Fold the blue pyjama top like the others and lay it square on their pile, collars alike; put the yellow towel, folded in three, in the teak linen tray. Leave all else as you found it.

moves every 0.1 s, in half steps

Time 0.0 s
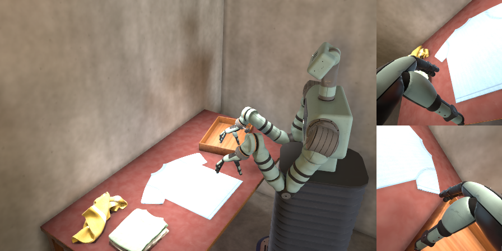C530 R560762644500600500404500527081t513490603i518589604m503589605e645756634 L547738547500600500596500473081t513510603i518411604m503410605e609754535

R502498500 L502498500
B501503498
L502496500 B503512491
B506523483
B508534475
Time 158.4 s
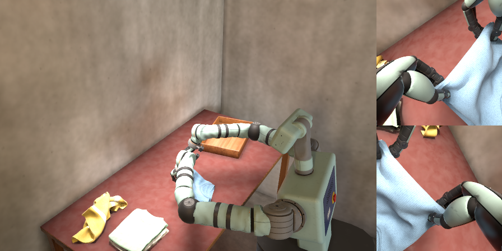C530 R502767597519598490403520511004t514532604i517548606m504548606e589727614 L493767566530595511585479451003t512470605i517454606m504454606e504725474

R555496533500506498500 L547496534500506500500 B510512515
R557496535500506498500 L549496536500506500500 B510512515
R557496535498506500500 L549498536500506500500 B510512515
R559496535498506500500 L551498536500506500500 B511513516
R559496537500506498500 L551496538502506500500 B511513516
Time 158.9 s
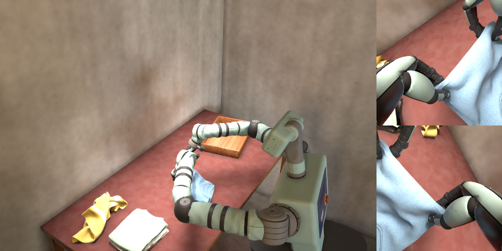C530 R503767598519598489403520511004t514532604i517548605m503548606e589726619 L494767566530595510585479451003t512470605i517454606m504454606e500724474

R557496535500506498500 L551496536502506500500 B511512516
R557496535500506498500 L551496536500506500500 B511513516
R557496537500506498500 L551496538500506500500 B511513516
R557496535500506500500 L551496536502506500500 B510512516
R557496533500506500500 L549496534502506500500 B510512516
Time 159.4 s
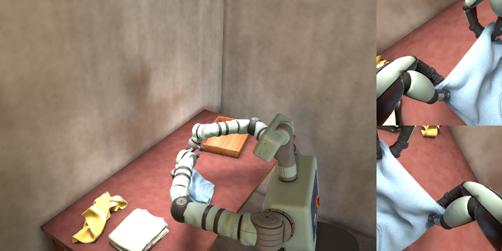C530 R503767598519598489403520510004t514532604i517548605m503548606e589724621 L494767566530595511585479451003t512470605i517454606m504454606e497724475

R557496533500506498500 L551496534500508502500 B510512515
R555496533500506498500 L549496534500508502500 B510512515
R552496532500506500500 L545498533500506500500 B510512514
R550496530500506500500 L544496531502504500500 B510511514
R548496528500506498500t500512496i500491497m500495498 L542496529502504500500 B509511513
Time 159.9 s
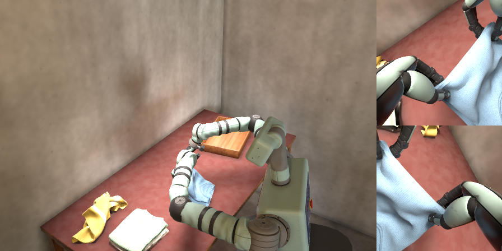C530 R503767598519598489403520511004t514532604i517548605m503548606e589719620 L494767566529595511585479451003t512470605i517454606m504454606e496723475

R546496528500506498500t500511496i501492497 L540496529500506500500 B509510513
R544496525t500507498i501494498m500496498 L538496525500506500500 B508509512
R541496523500504500500 L537496523 B507509511
R537496521500504500500 L535496522502504500500 B507508510
R535494520500504500500 L531496518 B507507509
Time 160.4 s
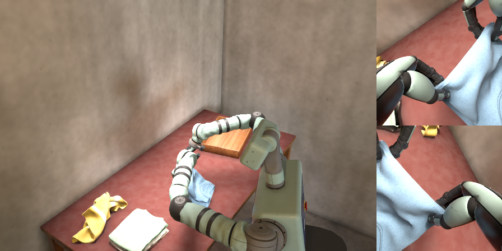C530 R503767598519598489403520510005t514531605i518548606m503548606e590713617 L494767566530595511584479451003t512470605i517454606m504454606e495723475

R531496518500504498500 L525498519500504500500 B506507508
R526496515 L524498517 B505506508
R524496511500502500500 L522496511 B504505507
R521496509 L519494508500502502500 B503504505
R517496508500502500500 L513496506 B503503504
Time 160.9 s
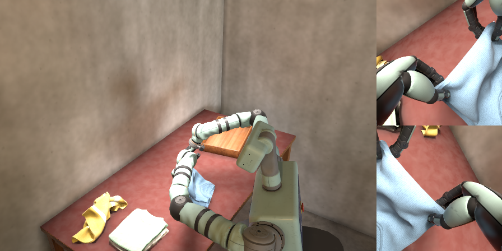C530 R503767598520597489403521510005t514531605i518548606m503548606e590708614 L494767566529595511585479451003t512470605i517454606m504454606e496723475

R513496506 L511498505502502500500 B502502503
L506498503 B501502502
R504496499 L504496499
hold
hold
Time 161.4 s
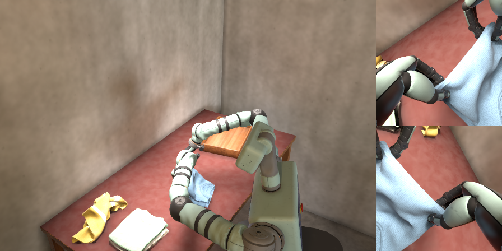C530 R503767598520597489403521510005t514531605i518548606m503548606e589707613 L494767566530595511585479451003t512470605i517454606m504454606e496723474

hold
hold
hold
R491496495500496500500 L497496492500496500500
R483494492500492500500 L493494489500492500500
R479494491500492500500 L488494487500492500500
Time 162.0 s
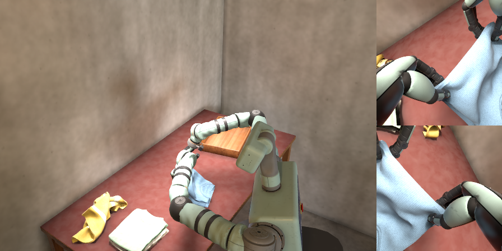C530 R501766597520597489403521507005t514531605i518548606m503548606e587709613 L493766566529595512586479453003t512470605i517454606m504454606e495723474

R477494491502490500500 L488494487500492500500
R474494489502488500500 L488494487500490500500
R472494487500488502500 L488494485500488500500
R470494488500488502500 L488494481500488500500
R470494486502488500500 L488494481500488500500
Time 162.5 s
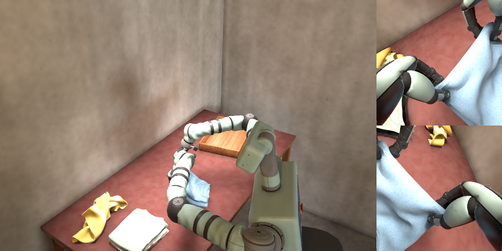C530 R493766595521597492402521497005t514531605i518548606m503548606e579715614 L489766562528595515590479462003t512470605i517454606m504454606e493722471

R468494484502486500500 L486494482500486500500
R465492482500486502500 L483494480500486500500
R465492480500484502500 L485492478498486500500t503482493
R465494478500484500500 L485492478498484500500
R465494476500484500500 L485494476500484502500
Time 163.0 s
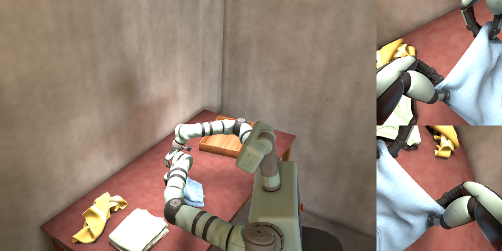C530 R483765590523597495404521483005t514531605i518548606m503548606e568720612 L484765558526595518595479475003t512470605i517454606m504454606e491720468

R464494474500484502500 L485494474500484502500
R464492472500482502500 L485492474500484500500
R464492470502482500500 L486492474500482500500i499512495
R466494468502482500500 L486492472500482500500
R465492466500482502500 L486494472500482500500
